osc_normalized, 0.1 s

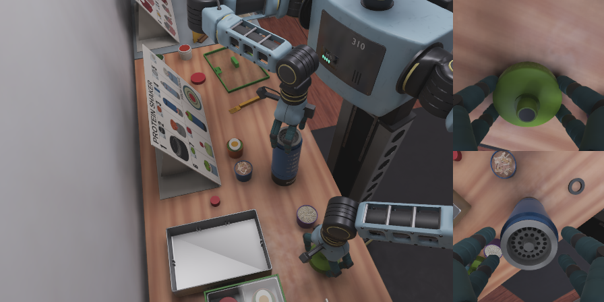R 312 15 205, 1 0 -100, -89 -46 -1, 72, tips 19 -44 131, 19 44 131, -19 44 131, -19 -44 131. L 383 272 22, 0 0 -100, 0 -100 0, 60, tips 19 37 130, 19 -40 131, -19 -40 131, -19 38 131. Base. Camera 694 421 877, -26 -54 -80, -85 53 -8

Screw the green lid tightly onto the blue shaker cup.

[0.000, 0.001, 0.055, 0.000, 0.000, 0.000, -0.29, 0.000, 0.000, 0.000, 0.000, 0.000, 0.000, 0.000, 0.000, 0.000, 0.000, 0.000, 0.000, 0.000, -0.002, 0.056, 0.000, 0.000, 0.000, 0.19, 0.000, 0.000, 0.000, 0.000, 0.000, 0.000, 0.000, 0.000, 0.000, 0.000, 0.000, 0.000, 0.000, 0.000, 0.000]
